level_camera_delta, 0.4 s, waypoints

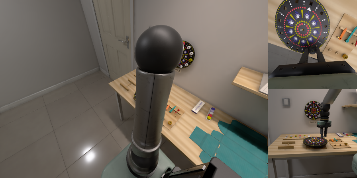R 117 573 453, 0 100 0, 94 0 -35, 27. Base. Camera 672, 0 72 70, 100 0 0

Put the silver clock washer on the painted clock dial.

R499500500500500500473 B600502500
